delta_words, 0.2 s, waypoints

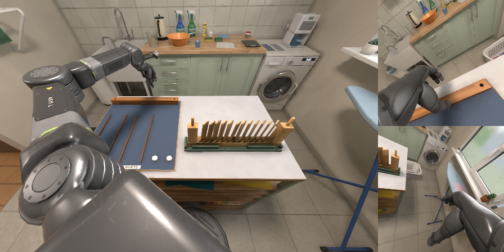R 541 218 -80, 0 100 0, 59 0 81, 96, tips 15 -12 123, 21 106 124, 4 106 125, -13 107 122, -28 104 102. L -219 398 697, 13 99 -2, 5 -3 -100, 54, tips 15 -13 124, 24 -81 126, 6 -81 125, -10 -40 66, -21 -39 59. Base. Head 36 48. Camera 1412, -1 75 66, 100 1 0

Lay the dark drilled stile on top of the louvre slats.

R right 0 tipaway 0t500500500 L left 42 down 42 tipaway 1 cw 2 tipleft 4 open 1t500500500i500499500m500499500r500500500l500500500 B500500500 E501500
